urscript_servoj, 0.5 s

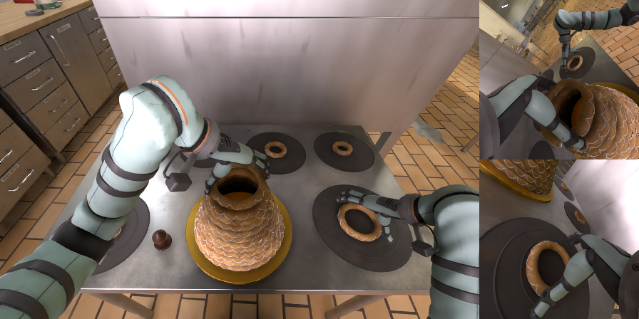R joints 21 19 24 118 89 -124 10, 463 -313 19, 2 2 -100, 80 60 3, 81, tips 13 -30 90, 18 109 91, 3 110 92. L joints 64 20 -20 116 108 -131 50, 452 2 192, 1 -2 -100, -34 94 -2, 81, tips 14 20 98, 18 -97 100, 3 -96 102. Torso joints 163. Base. Head 0 33. Camera 204 -1 517, 69 0 -72, 0 -100 0
servoj([0.3600, 0.3313, 0.4146, 2.0606, 1.5464, -2.1639, 0.1707]) # right
rq_move(0) # right
set_thumb([0.013, -0.030, 0.090]) # right
set_index([0.018, 0.109, 0.091]) # right
set_middle([0.003, 0.110, 0.092]) # right
servoj([1.1171, 0.3486, -0.3502, 2.0321, 1.8811, -2.2813, 0.8664]) # left
rq_move(0) # left
set_thumb([0.014, 0.020, 0.098]) # left
set_index([0.018, -0.097, 0.100]) # left
set_middle([0.003, -0.096, 0.102]) # left
set_torso([0.163])
set_base([0.000, 0.000, 0.0000])
set_head([0.0001, 0.5734])

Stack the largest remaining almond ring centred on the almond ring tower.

set_index([0.017, 0.110, 0.090]) # right
set_middle([0.003, 0.110, 0.091]) # right
servoj([1.0814, 0.3247, -0.3540, 2.0236, 1.8332, -2.2683, 0.8241]) # left
set_thumb([0.013, 0.006, 0.103]) # left
set_index([0.017, -0.085, 0.104]) # left
set_middle([0.003, -0.090, 0.103]) # left
set_base([0.000, 0.000, -0.0001])
